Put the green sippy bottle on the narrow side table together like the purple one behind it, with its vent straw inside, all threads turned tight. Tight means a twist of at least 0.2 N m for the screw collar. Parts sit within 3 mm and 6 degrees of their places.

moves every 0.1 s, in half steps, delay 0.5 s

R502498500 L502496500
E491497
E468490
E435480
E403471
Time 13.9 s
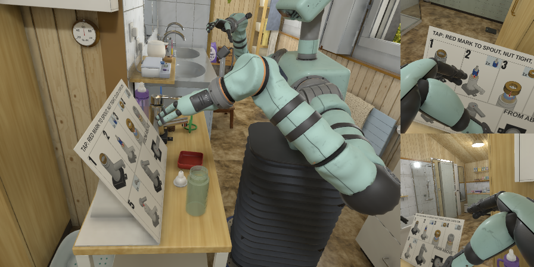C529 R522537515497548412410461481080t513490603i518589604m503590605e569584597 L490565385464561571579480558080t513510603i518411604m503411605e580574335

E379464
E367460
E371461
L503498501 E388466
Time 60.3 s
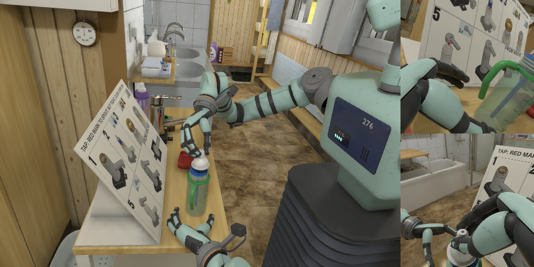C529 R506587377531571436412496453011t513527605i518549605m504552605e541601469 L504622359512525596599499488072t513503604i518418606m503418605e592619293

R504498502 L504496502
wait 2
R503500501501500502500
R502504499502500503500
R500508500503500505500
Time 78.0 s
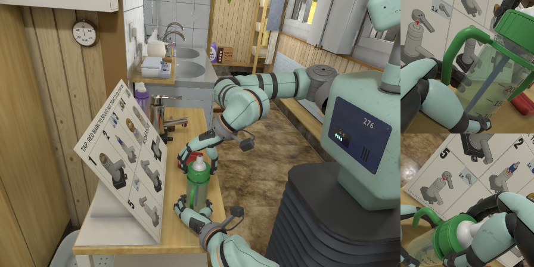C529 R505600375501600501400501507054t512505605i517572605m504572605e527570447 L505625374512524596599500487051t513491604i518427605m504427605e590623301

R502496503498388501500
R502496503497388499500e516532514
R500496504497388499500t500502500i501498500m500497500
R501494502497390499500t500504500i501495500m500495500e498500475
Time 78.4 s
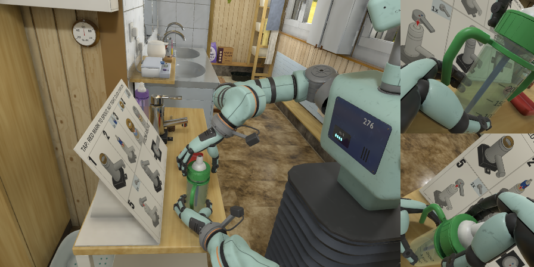C529 R506599375501600501406502465065t512500605i517578605m504578605e530583454 L505625374512524596599500487051t513491604i518427605m504427605e590623300

R501496502497396499500t500504500m500495500
R500496500497418499500t500504500i500495500m500495500
R500494500500446500500t500504500i500495500m500495500
R503496501500474500500t500504500i500495500m500495500
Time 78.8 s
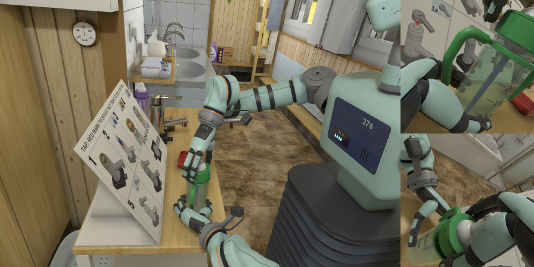C529 R506599376500600502465502406068t513499605i517579605m504580605e533590458 L505625374512524596599500487051t513491604i518427605m504427605e591623300

R503498501500494500500t500504500i500495500m500495500
Rt500499500i499500500m500495500
R501498502501506502500t500503500i500498500m500499500
R501498502500522500500t500509500i500495500m500499500
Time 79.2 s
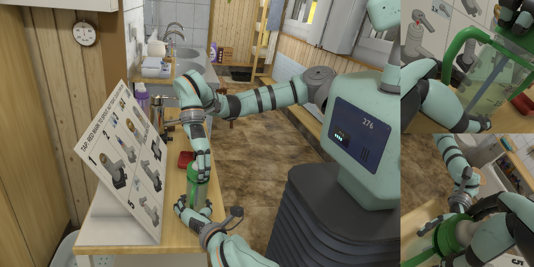C529 R505599376500600500534499406058t513503605i518574605m504574605e531586451 L505625374512524596599500487051t513491604i518427605m504427605e590623300

R501498502500544500500t500515499i500491499m500498499e508520519
R501498502501572502500t501514499m500496499
R503498501502594499500t501514499i499490499m500494499e510518534
R503498501500604500500t502514499
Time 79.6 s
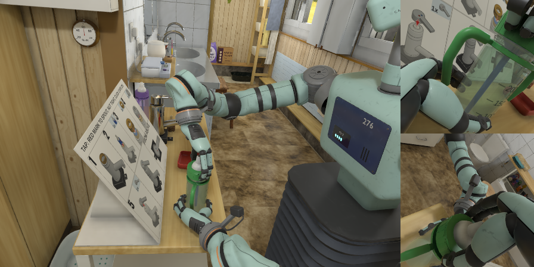C529 R505599376500600500540500408054t513504605i518571605m504570605e531586450 L505625374512524596599500487051t513491604i518427605m504427605e590623300

R503498501498600501500e501494516
R503496501498562501500
R502496499500522500500
hold
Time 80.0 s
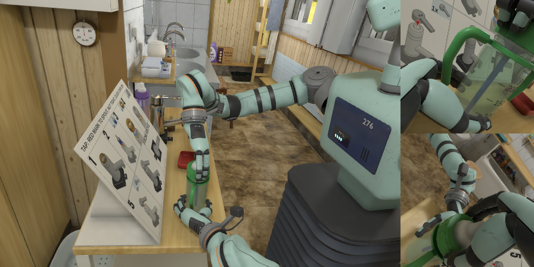C529 R505599376500600501497501400051t512507604i518571605m504571605e532590457 L505625374512524596599500487051t513491604i518427605m504427605e590623300

hold
R503498501500546500500
R503498501500594500500e485468476
R503498501500608500500
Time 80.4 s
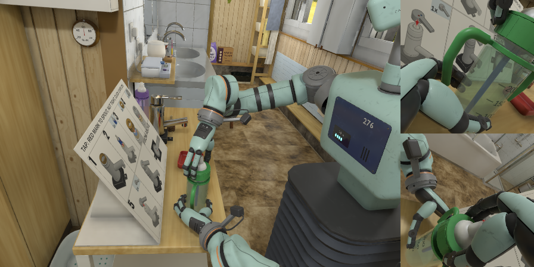C529 R505599376500600500443500418051t512507605i518570605m504570605e532588459 L505625374512524596599500487051t513491604i518427605m504427605e591623301

R502498499500602500500
R502498499500580500500
R502498499503556501500t502511500i500492500m500496500
R501498502503530501500t501504500i500497500m500499500
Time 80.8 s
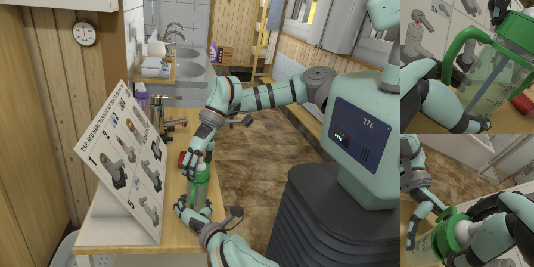C529 R505599376500600500424501435051t512507605i518570605m504570605e531585457 L505625374512524596599500487051t513491604i518427605m504427605e591623300

R501498502500512500500t500499500i500501500m500501500
Rt500499500m500501500
Rt500498500i500502500m500502500
R503496501500482500500t501498500i500502500m500502500e504530507
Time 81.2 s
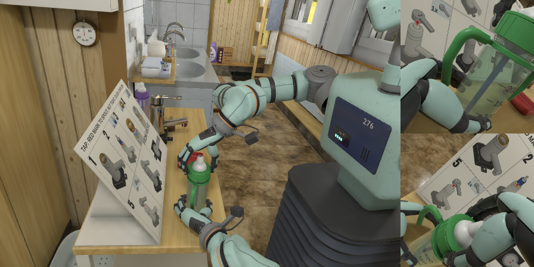C529 R505599376500600499400500497051t512507604i518570605m504570605e527572448 L505625374512524596599500487051t513491604i518427605m504427605e590623300

R506496501500456500500t501495500i500507500m500506500
R504498502500428500500t501495500i500507500m500507500
R502498503500404500500
R502498503500392500500
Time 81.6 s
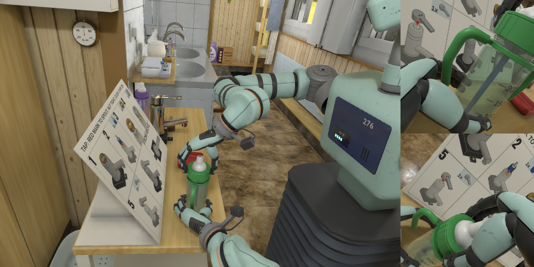C529 R505599376500600500400500507054t512505604i518572605m504572605e527570448 L505625374512524596599500487051t513491604i518427605m504427605e590623300

R502498503498388501500e521548529
R502498503497388499500
R501498502497388499500t500503500i500497500m500497500e506516491
R503496501497390499500t500505500i500494500m500495500
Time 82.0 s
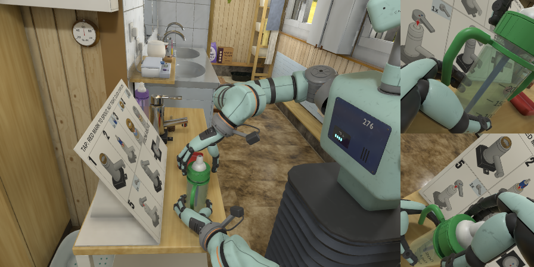C529 R505599376501600500406501465065t513500605i518579605m503578605e530583455 L505625374512524596599500487051t513491604i518427605m504427605e590623300

R503496501497396499500t500505500m500495500e490486459
R501496502498418501500t500505500i500494500m500495500
R501498502500444500500t500505500i500494500m500495500
R503496501501472502500t500505500i500494500m500495500
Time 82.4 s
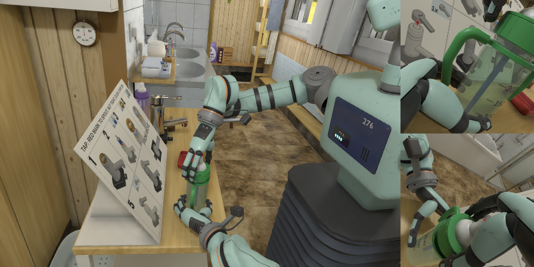C529 R505599376500600501465501407068t513499604i518580605m503579605e533590458 L505625374512524596599500487051t513491604i518427605m504427605e591623300

R503496501501494502500t499500500i500499500m500495500
R503496501500502500500t499503500i500498500m500499500
R501498502500506500500t500509500i500495500m500499500
R501498502500522500500t500515500i500492500m500498500
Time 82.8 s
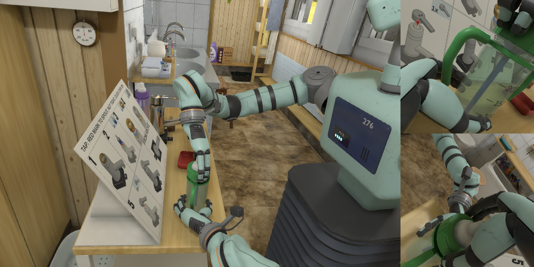C529 R505599376500600499533499406056t513505604i518573605m503573605e531586451 L505625374512524596599500487051t513491604i518427605m504427605e591623300

R503496501500542500500t501515499i500491499m500496499
R503498501502570499500t501515499i499490499m500495499e510522530
R503498501502596499500t502514499
R503498501501606502500e506508532
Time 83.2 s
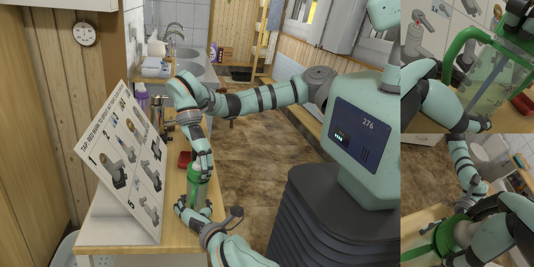C529 R505599376500600500539500408053t513505604i518571605m503571605e531586450 L505625374512524596599500487051t513491604i518427605m504427605e591623300

R503498501501608502500
R502498499500610500500e492480495
R502498499500610500500
R502498499500608500500
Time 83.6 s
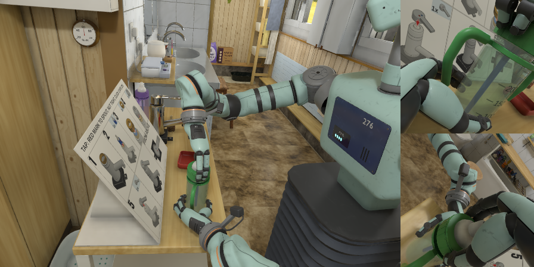C529 R505599376501600501498501400051t512507605i518570605m503571605e532589457 L505625374512524596599500487051t513491604i518427605m504427605e590623300

R502498499501602502500
R500498500503580501500t504514499
R500498500503556501500e491454463
R503498501503530501500
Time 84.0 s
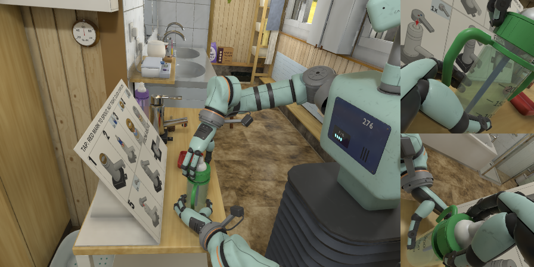C529 R505600376501600500424501435051t512507605i518570605m503571605e531585457 L505625374512524596599500487051t513491604i518427605m504427605e590623300

hold
hold
R501498502 Lt501472494i498517498m501510499
Rt501511500i500493500m500497500
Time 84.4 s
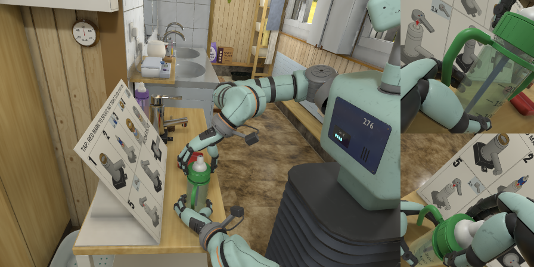C529 R505600376500600499400500498051t512507605i518570605m503571605e527572449 L505625374512524596599500487051t513491604i518427605m504427605e590623301

Rt500504500i500498500m500499500
R503498501500502500500t500499500i500501500m500501500
Rt500499500i500501500m500501500
R503498501500500500500t501498500i500502500m500502500
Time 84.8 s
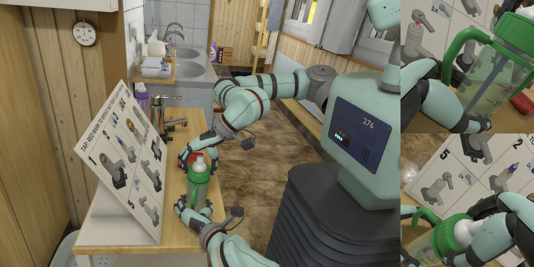C529 R505600376500600500400500506051t513507605i518570605m503571605e527571448 L505625374512524596599500487051t513491604i517427605m504427605e591623301

R503498501500482500500t501498500i500502500m500502500
R503498501500458500500t500494500i500507500m500506500
R504496502499428498500i500507500m500507500
R505496504499404498500i500505500m500505500
R503498505498392501500e523566542
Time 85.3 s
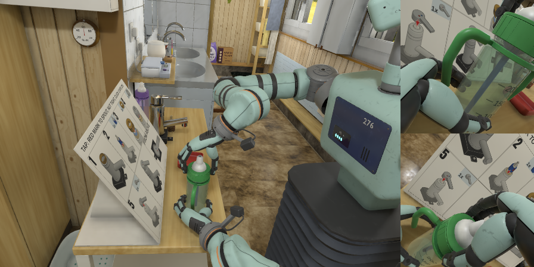C529 R505600376500600500400500506055t513505605i518573605m503573605e527571447 L505625374512524596599500487051t513491604i517427605m504427605e591623301

R502498503497388502500
R499498503497388499500
R499496503497390499500t500502500i500497500m501497500e506516491
R501496502497390499500t500504500i500495500m501495500
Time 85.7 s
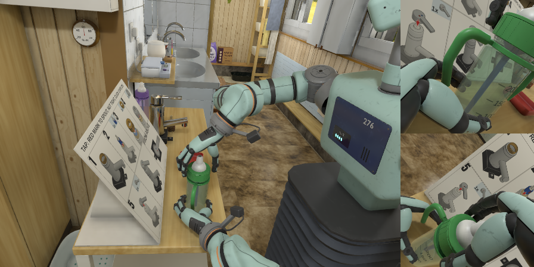C529 R506600376501600501410502456067t513500605i518580605m503579605e530583455 L505625374512524596599500487051t513491604i517427605m504427605e591623300

R503498501498394501500i500494500m500495500
R501496502498418501500t500504500i500494500m500495500e490482459
R501496502500446500500t500504500i500494500m500495500
R503498501500472500500t500504500i500495500m500495500
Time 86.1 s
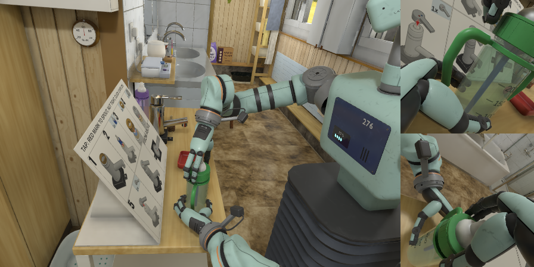C529 R505600376500600501475501403067t513499605i518579605m503579605e533590458 L505625374512524596599500487051t513491604i517427605m504427605e590623300

R503498501500494500500t500504500i500498500m500495500
R502496503t500502500i500498500m500499500
R502496503501506502500t500510500i500493500m500497500
R503498501500522500500t501518498i500488499m500495499
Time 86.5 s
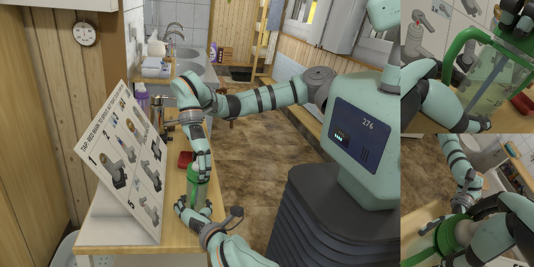C529 R505600376501600500537499407056t513504605i518572605m504573605e531587451 L505625374512524596599500487051t513491604i517427605m504427605e590623300

R503498501500544500500t501521498i500486499m500493499
R501498502502572499500t502521497i499485498m500492498
R503498501502594499500t503521497m500491499e510516534
R503498501501604502500
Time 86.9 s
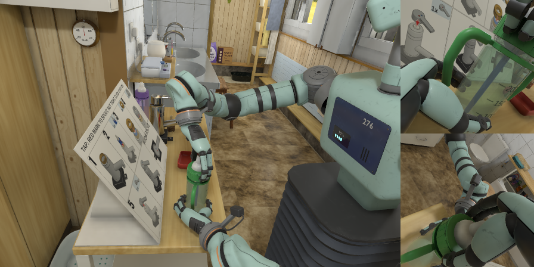C529 R505600377500600500539500408053t513505605i518571605m503571605e531587451 L505625374512524596599500487051t513491604i517427605m504427605e590623300

R502498499501610502500e500494514
R502498499500610500500
R502498499500610500500
R502500499500610500500e480454458
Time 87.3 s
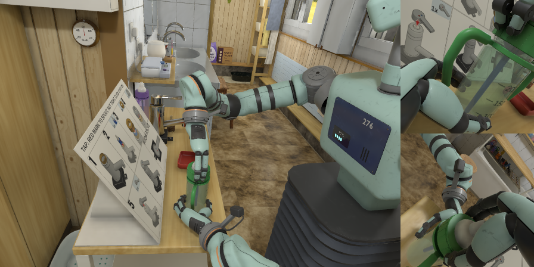C529 R505600376501600501488501401050t512507604i518570605m503570605e532590458 L505625374512524596599500487051t513491604i517427605m504427605e590623300

R502498499503604501500
R500498500503580501500
R500498500501554502500t502516499i500488499m501494499 Li500517499m499510499
R503498501502530499500t500506500i500496500m500498500
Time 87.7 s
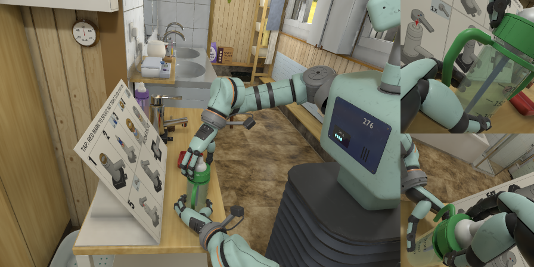C529 R505600376501600500418501443050t512507604i517570605m503570605e531584458 L505625374512524596599500487051t513491604i517427605m504427605e590623300

Rt500499500i500501500m500501500
R503498501502504499500i500502500m500501500
R503498501500500500500t501498500i500502500m500502500
R503498501500480500500t501498500i500502500m500502500e505532508
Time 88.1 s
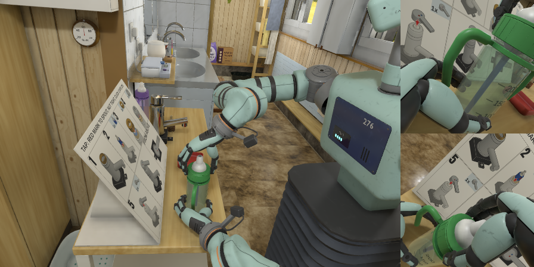C529 R505600376500600499400500502050t512507604i518570605m503570605e527572449 L505625374512524596599500487051t513491604i517427605m504427605e590623300

R501498502500458500500t501495500i500505500m500505500
R502498503500428500500t500494500i500508500m500508500
R505496504499404498500i500506500
R503496505497392499500i500503500m500503500
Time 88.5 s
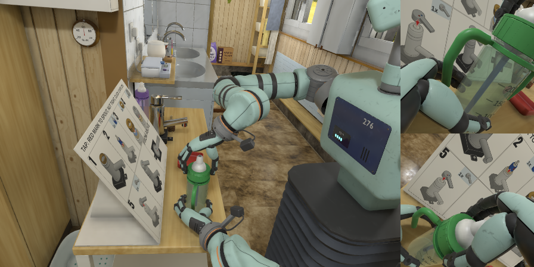C529 R505600376500600500400500507055t512505604i518572605m503573605e527570448 L505625374512524596599500487051t513491604i518427605m503427606e590623300

R502498503497388502500e521550532
R502498503498388501500
R501498502497388499500t500503500i500497500m501497500e506516491
R499496503497390499500t500505500i500495500m501495500
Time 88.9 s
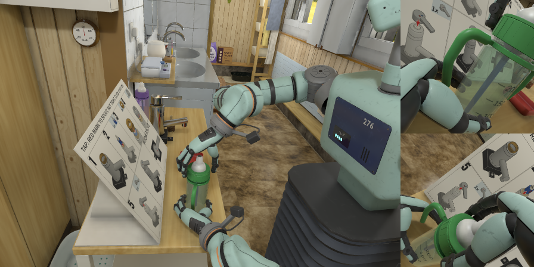C529 R506600376501600501410502456067t512500604i518580605m503580605e530583455 L505625374512524596599500487051t513491604i518427606m503427606e590623300

R501496502497396499500i500495500e491486460
R501496502498418501500t500505500i500495500m500495500
R501496502498444501500t500505500i500495500m500495500
R503496501500472500500t500505500i500495500m500495500
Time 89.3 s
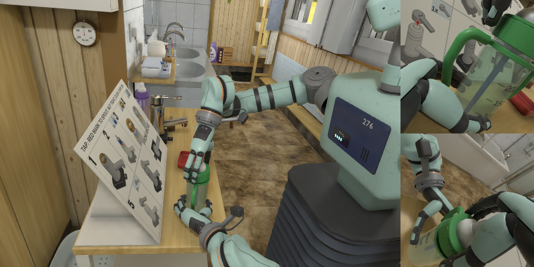C529 R506600376500600501475501403068t512499604i518580605m503580605e533590459 L505625374512524596599500487051t513491604i518427606m503427606e590623300

Rt500505500i500495500m500495500
R501498502501502502500t500501500i500499500m499500500
R501498502501508502500t500509500i500495500m500498500
R503498501500522500500t501517499i500490499m500495499
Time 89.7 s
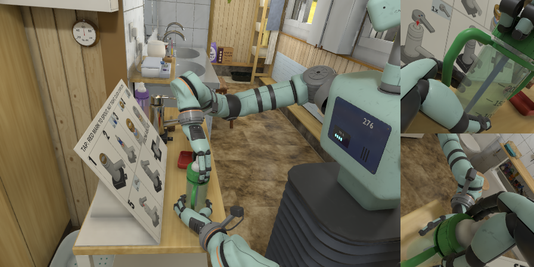C529 R505600377501600499538499407056t512505604i518573605m504574605e531587452 L505625374512524596599500487051t513491604i518427606m503427606e591623300

R503498501500542500500t501522498i499486499m500493499
R501498502502572499500m500493499e510522530
R501498502502594499500t502522497i499486499m500492499
R502498499500604500500e507506529 Lt500473494
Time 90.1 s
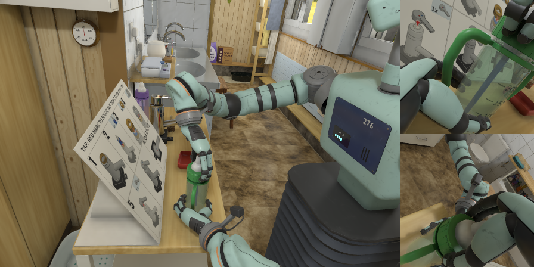C529 R505600377500600500538500408053t513506604i518571605m503572605e531586451 L505625374512524596599500487051t513491604i518427606m503427606e591623300

R502498499500610500500i499485498
R502500499500610500500m500491499e491478497
R502500499500610500500
R502500499500608500500
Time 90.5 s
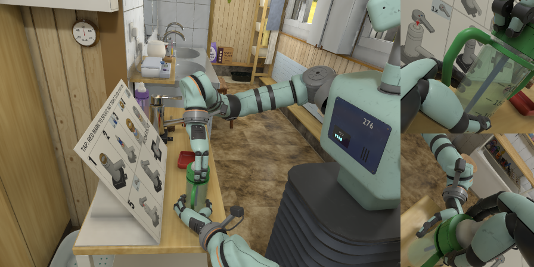C529 R505600376501600501488501401050t512508605i518570605m503571605e532589458 L505625374512524596599500487051t513491604i518427606m503427606e590623300

R500498500503604501500e480444446
R498498501502582499500t509521497
R500500500500556500500 Lt501475495i499519498m500512498
R500500504500530500500t514521497i498489499
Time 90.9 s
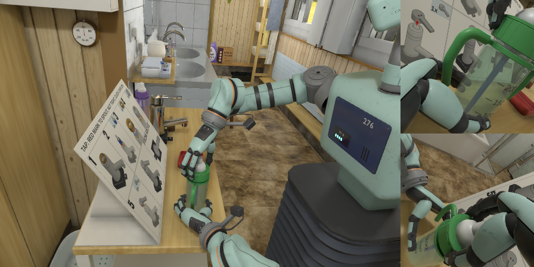C529 R506600376501600500418500443050t510508604i518570605m503571605e531585458 L505625374512524596599500487051t513490604i518426606m503426606e590623300

R500500504502512499500t516522497i497490499m499490498
R502500503501506497500
R501500502t518522497
R501498502500500500500
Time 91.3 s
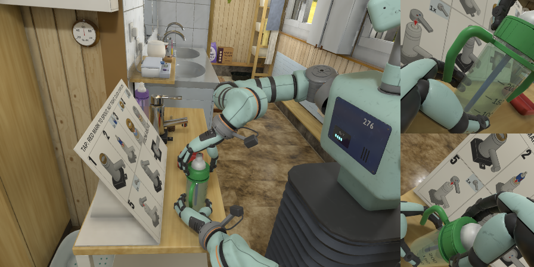C529 R505600376499600500400499500048t504508604i519567605m504572605e527573449 L505625375514524596599500486051t513489604i518426606m504425606e590623301

Rt519522497
hold
R501498502
Rt506521496i498487498m499486498
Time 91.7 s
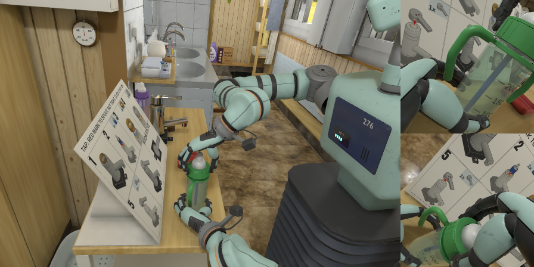C529 R505600376499600500400499504048t505508604i520567605m505572605e527572448 L505625375514524596599500486051t513489604i518426606m504425606e590623301

Rt499516497
R503500501499504498500t497505499i500496499m500495499
R503502501500506496500t498497500i501503500m501502500
R503502501500506496500t498496500i501504500m501503500
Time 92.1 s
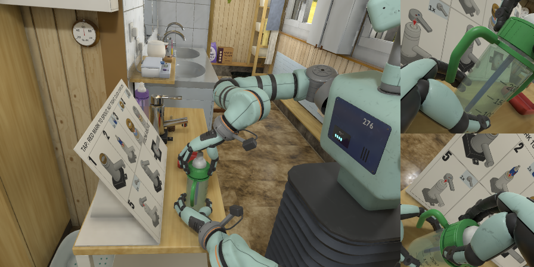C529 R505600376498600500400498503039t522515604i518564605m504570605e527572448 L506625375514524596599500486051t513490604i518427606m504426606e590623301

Rt499496500i500504500m500503500 Lt500475495i499517498m500511498
Rt499496500i500503500m500503500 Lt500488499i499508500m500505499
Rt499496500i500504500m500504500 L501500497500500500500t499500500i500499500m500499500
R504494502t495488501i499511501m500510500 Lt500501500
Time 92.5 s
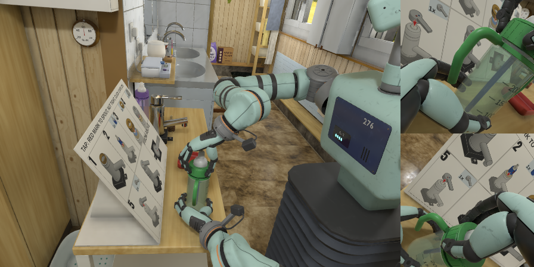C529 R505600376499600500400499505036t523517604i517562605m503569605e527571447 L506625375513524596599501487051t514490604i518427606m504427606e590623301

R504488502t493484501i499518500m500514500 Lt499501500i500498500m500498500
R501472502500498500500t492484500i499518499 Lt499501500i500498500m500498500
R501452502t495491500i500508499m500505500 L503496501t500502500i500497500m500496500
R494438499t497496500i500501500m500499500 L502496496t500510500i500493500m500493500
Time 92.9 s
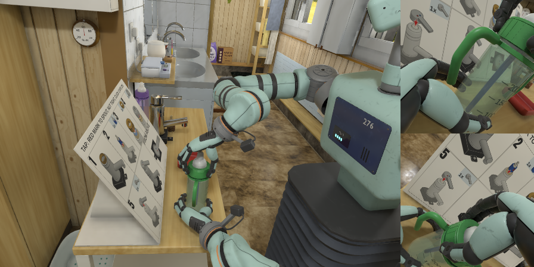C529 R505600376500600500400500507045t522512604i518567605m504573605e527571447 L505625374513524596599500487053t514492604i518426606m504426606e590623301

R484430494i501498501e499466487 L502494492t499508500i499495500m499496500
R468432487t499500500m500498500e501478476 L499492479t499505500i499498500m499499500
R451442479 L496488464i499502500
R444454479i500499500 L495484448
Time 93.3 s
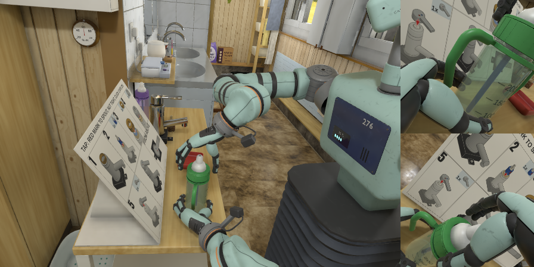C529 R505595376500600500400500506078t515496604i517586605m504586605e526566448 L505625374513524596599500487057t514494604i519424606m504423606e590623300

R446468480 L494480435
R461480484498498501500 L492480436
R478488492 L494484447
R490492499 L496488464
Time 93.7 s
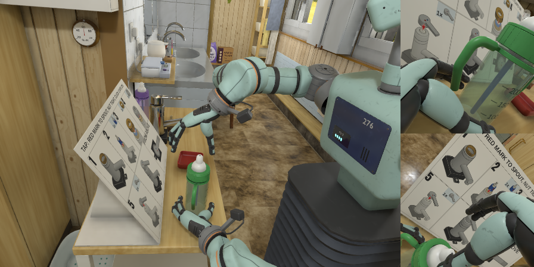C529 R497580373500600500400500506077t513495605i518584606m504584605e526559442 L505624369513524596599500487069t513501605i518419606m503420606e591622298

L498490482
L500494493
hold
hold
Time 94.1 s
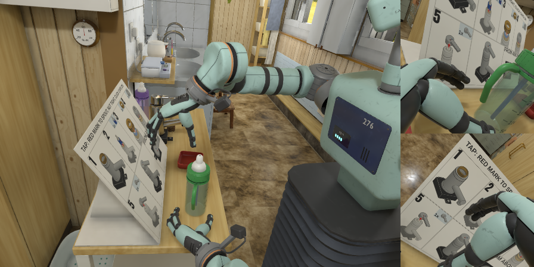C529 R488576369501600500400501505076t513495605i518584605m504584605e527558436 L503621355513524596599500487068t513501605i517421606m503420606e592619292

hold
hold
L502496503
L502496506
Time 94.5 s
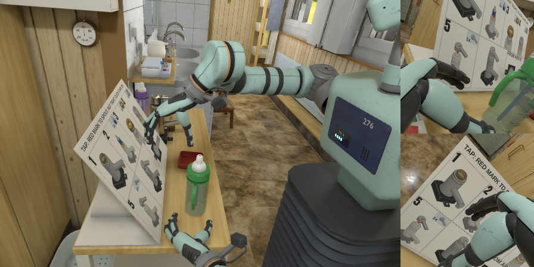C529 R487576369500600500400500505076t513495605i518584605m504584605e527558436 L503620352513524596599500487068t513501605i517421606m503420606e592618291

R502496503
hold
hold
hold
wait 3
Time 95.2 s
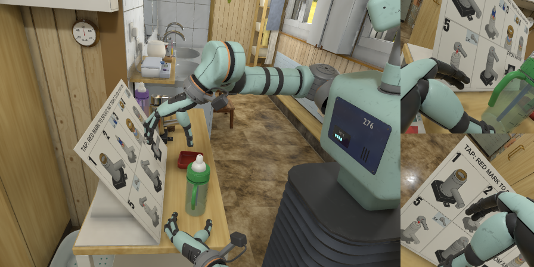C529 R487575369500600500400500505076t513495605i518584605m504584605e527558436 L503620353513524596599500487068t513501605i517421606m503420606e592618292

hold
hold
hold
hold
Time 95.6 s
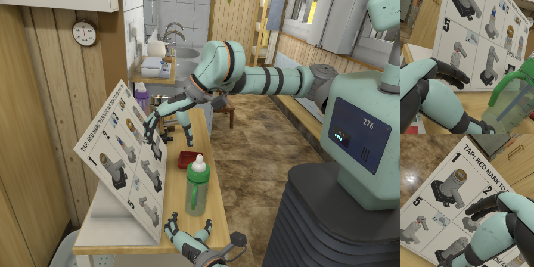C529 R487575369500600500400500505076t513495605i518584605m504584605e527558436 L502620353513524596599500487068t513501605i517421606m503420606e592618292

hold
hold
hold
hold
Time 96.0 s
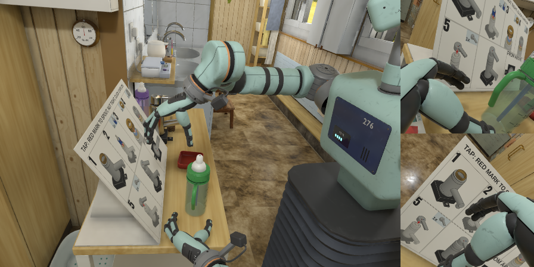C529 R487575369500600500400500505076t513495605i518584605m504584605e527558436 L502620353513524596599500487068t513501605i517421606m503420606e592618292

done
